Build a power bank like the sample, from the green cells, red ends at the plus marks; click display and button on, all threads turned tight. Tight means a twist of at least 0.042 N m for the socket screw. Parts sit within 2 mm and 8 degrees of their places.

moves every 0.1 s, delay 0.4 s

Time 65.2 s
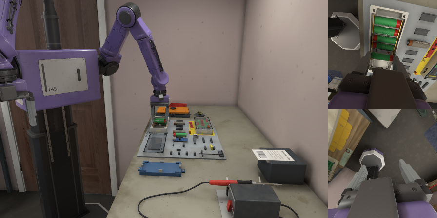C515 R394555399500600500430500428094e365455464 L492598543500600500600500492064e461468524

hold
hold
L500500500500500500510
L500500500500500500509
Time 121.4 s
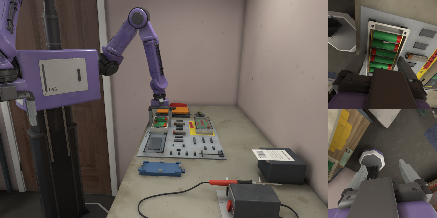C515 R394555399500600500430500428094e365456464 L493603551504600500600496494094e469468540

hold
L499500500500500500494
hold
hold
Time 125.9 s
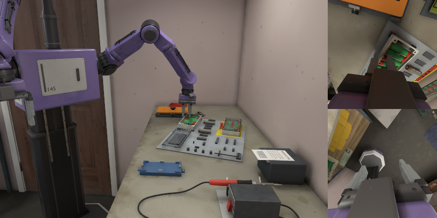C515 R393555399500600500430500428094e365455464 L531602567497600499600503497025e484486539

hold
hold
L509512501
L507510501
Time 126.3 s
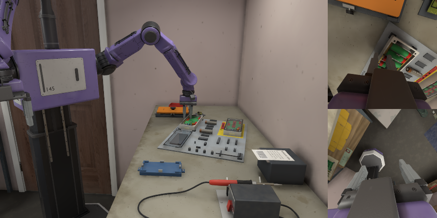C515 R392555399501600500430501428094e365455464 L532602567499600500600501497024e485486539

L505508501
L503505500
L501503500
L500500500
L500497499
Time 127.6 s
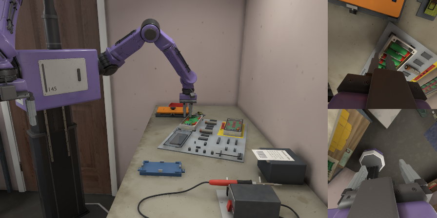C515 R393555399500600500430500428094e365455464 L531598567500600500600500499022e481482537

hold
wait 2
L509500499500503500503
L520500498500506500510
L535500495500510500500
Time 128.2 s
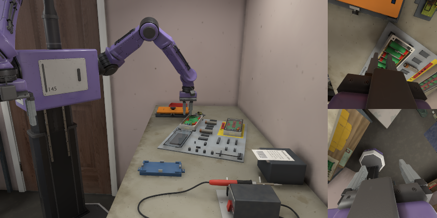C515 R394555399500600500430500428094e365455464 L531596567500600500600500499025e481481537

L545500494500513500508
L552500492500515500500
L554500493500515500507e519534509
L553500492500515500500e519537511
L549502493500514499500e518539513
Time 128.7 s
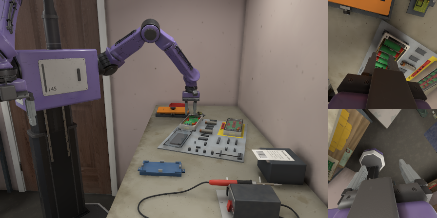C515 R393555399500600500430500428094e365455464 L540596566500600500600500490043e484486539

L537510495499511499500e514537512
L524519497499507499500e511534510
L512521499
L505519499500501499503
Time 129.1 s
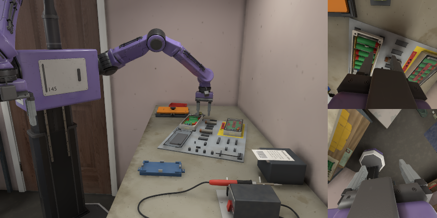C515 R394555399500600500430500428094e365455464 L558596563499600501596501472050e491499542

L501511499
L500505500
hold
hold
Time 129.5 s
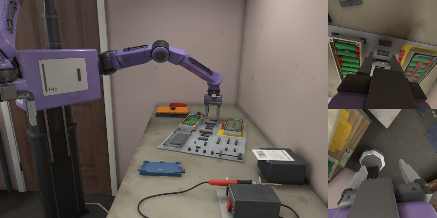C515 R394555399500600500430500428094e365455464 L567602562500600500593500464050e494509545

hold
hold
hold
L499504499
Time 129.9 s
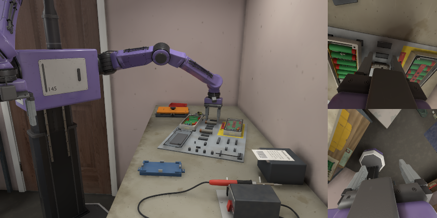C515 R394555399500600500430500428094e365455464 L567604562500600500593500464053e494510545

L499508499
L499510500
L500508500
hold
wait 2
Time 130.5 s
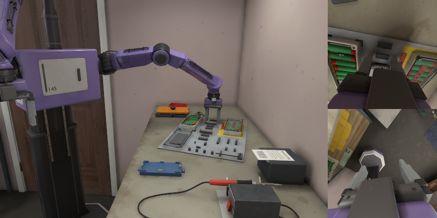C515 R393555399500600500430500428094e365455464 L567606562500600500593500464053e495511545

L500500500500500500460
L500500500500500500460
L500500500500500500461
hold
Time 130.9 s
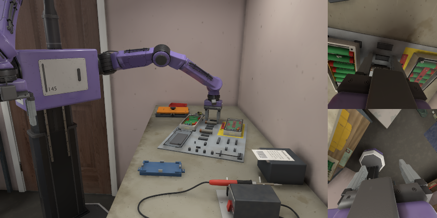C515 R393555399500600500430500428094e365455464 L567607562500600500593500464053e495512545

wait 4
L496500501500499500500
L492500501
L487500500500498500500
L481500500500497501500
L476500500500496501500
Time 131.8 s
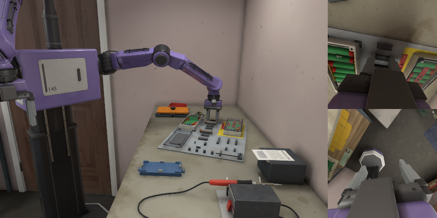C515 R394555399500600500430500428094e365455464 L567607562500600500593500464040e495512545

L476500500500496501500
L477500501500497501500
L478500500500497502500
L478500500500497502500
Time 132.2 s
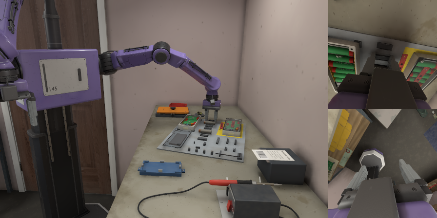C515 R394555399500600500430500428094e365455464 L563607562501600500594499467040e494507543

L477500501500497502500
L477500501500497502500
L477500501500497502500
L477500500500497502500
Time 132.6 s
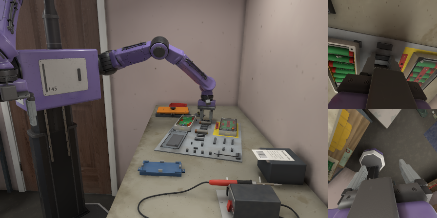C515 R394555399500600500430500428094e365455464 L556607562502600500596498472040e492501541

L477500500500497502500
L477500500500497502500
L477500500500498502500
L479500500500498502500
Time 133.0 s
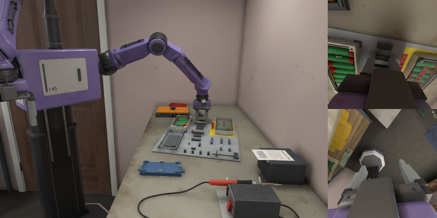C515 R394555399500600500430500428094e365455464 L550607562502600500597498476040e490497539

L480500501500498502500
L483500501
L485500501500499502500
L489500501
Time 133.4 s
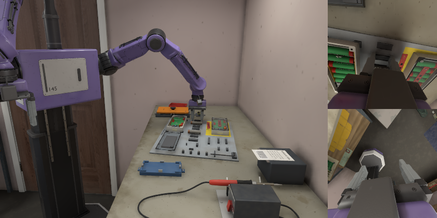C515 R394555399500600500430500428094e365455464 L544607561502600500598498480040e488493538

hold
L494500500
hold
hold
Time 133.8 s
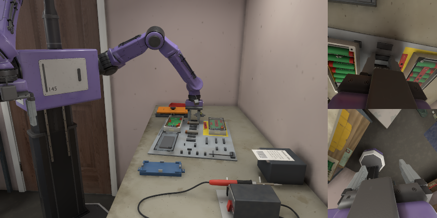C515 R394555399500600500430500428094e365455464 L540607562502600500598498483040e487491538

L491500500
L487500500501500502500
L482500500
L478500500500499502500
L478500500500499502500
L478500500500499502500
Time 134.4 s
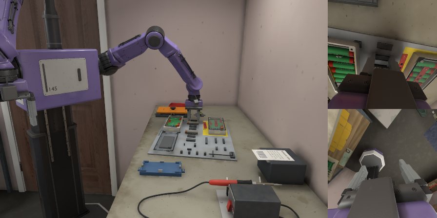C515 R394555399500600500430500428094e365455464 L540607562502600500598498483040e486490538

L478500500
L477500500500500502500e495494495
L477500500500500502500e495494495
L476500499500500502500e495494497
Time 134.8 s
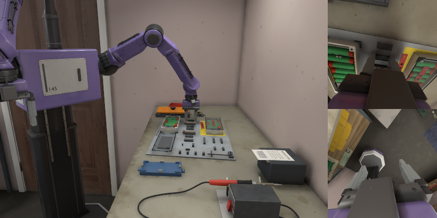C515 R394555399500600500430500428094e365455464 L535607562502600500599498486040e485487537

L476500499500500502500
L477500499500500502500
L478500500
L480500500500501503500
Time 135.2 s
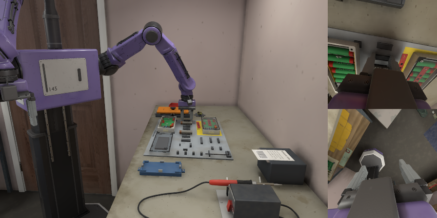C515 R394555399500600500430500428094e365455464 L529607562502600500599498489040e483485537

L482500500500501503500
L484500500
hold
hold
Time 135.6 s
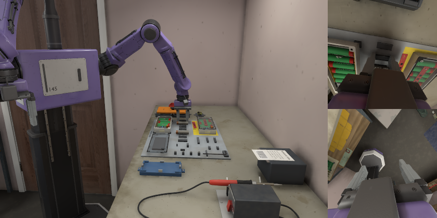C515 R394555399500600500430500428094e365455464 L523607561502600500600498492040e481482537

hold
L496500500500502502500
L497500500500501502500
L498500500
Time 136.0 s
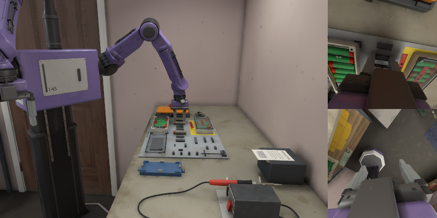C515 R394555399500600500430500428094e365455464 L520607561502600500600498494040e481481537

L499500500500500501510
L499500500501500501508
hold
hold
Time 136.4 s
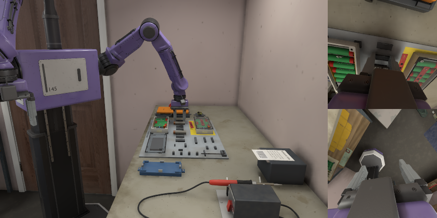C515 R394555399500600500430500428094e365455464 L520607561501600500600499494040e481481537

L500498500
L500491500
L500483500
L499473499
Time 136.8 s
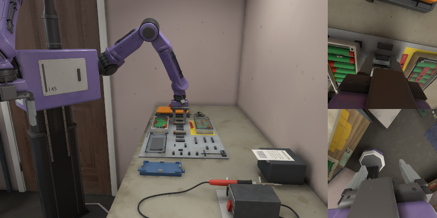C515 R393555399500600500430500428094e365455464 L520607561500600501600500494048e481482536

L495468496500500500493
L485473489
L474483480500500500492
L463493471
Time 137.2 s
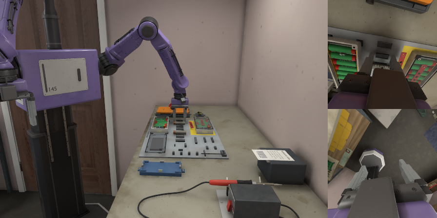C515 R394555399500600500430500428094e365455464 L520602561500600501600500494048e478479535

L456498466500499501492
L453500465
L455501466500499500497
L463504472499500500500
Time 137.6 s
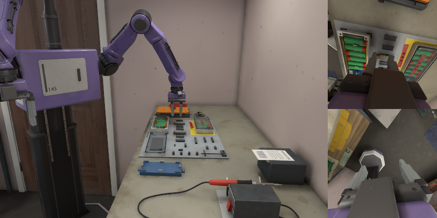C515 R394555399500600500430500428094e365455464 L512595555501600500600499494033e469471531

L472509479
L484512488
L493513495
L499510499
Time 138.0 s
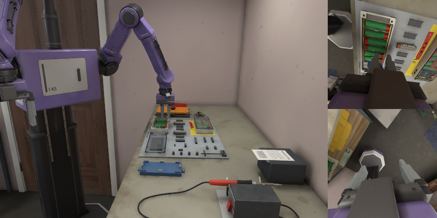C515 R393555399500600500430500428094e365455464 L496595543501600501600499495022e460466526

hold
L500501500
hold
hold
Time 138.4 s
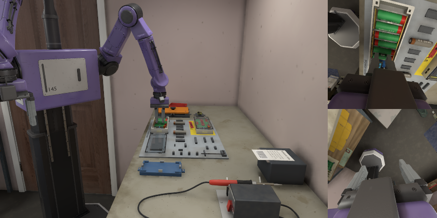C515 R394555399500600500430500428094e365455464 L492599540500600500600500495022e462467527

L500503500e502503496
L500506500e505505497
L500506500e506505499
L500505500e505503502
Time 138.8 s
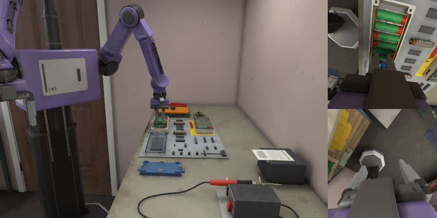C515 R393555399500600500430500428094e365455464 L492600540500600500600500495022e462467527

Le503501501
hold
hold
hold
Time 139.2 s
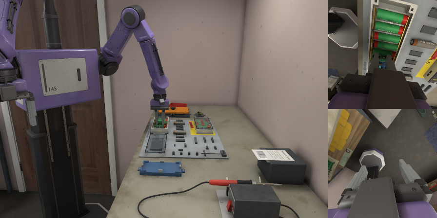C515 R394555399500600500430500428094e365455464 L492601540500600500600500495022e464469526

L499500500
hold
L498500500
hold
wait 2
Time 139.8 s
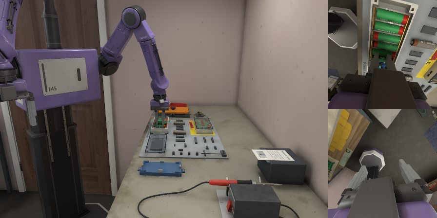C515 R394555399500600500430500428094e365455464 L492602540500600500600500495022e464469527

L500499500
L500498500
L500495500
L500493500
L500494500
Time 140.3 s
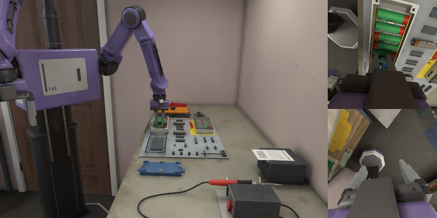C515 R394555399500600500430500428094e365455464 L492602540500600500600500495022e464469527

L499496500
hold
hold
hold
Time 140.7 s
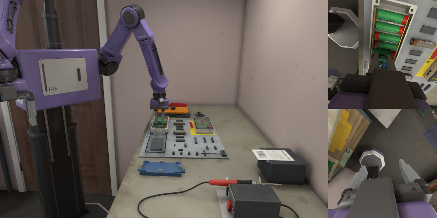C515 R393555399500600500430500428094e365455464 L492600540500600500600500495022e462468526

L501500506
L502501511
L503502515
L503503515
L502504510
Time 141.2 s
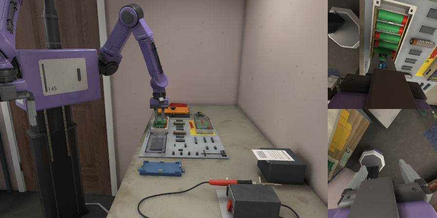C515 R394555399500600500430500428094e365455464 L492599541500600500600500495022e462467526

L501505505
L500505501
hold
L500502500
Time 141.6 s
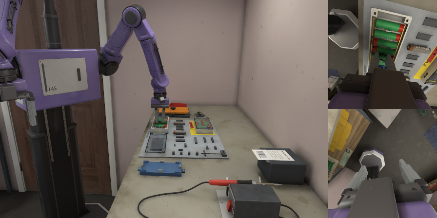C515 R394555399500600500430500428094e365455464 L493600546500600500600500495022e465468530

hold
L499500500
hold
L498500500
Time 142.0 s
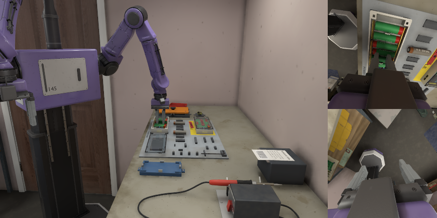C515 R393555399500600500430500428094e365455464 L493602546500600500600500495022e466468531

hold
L498500500
hold
hold
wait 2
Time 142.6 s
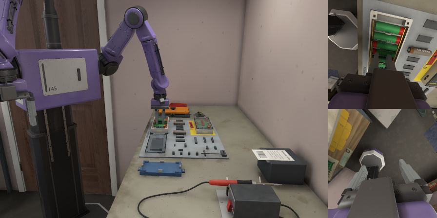C515 R394555399500600500430500428094e365455464 L492602546500600500600500495022e466468531

L499498500
L499495500
L500492502
L501494509
L502497519
L503499531
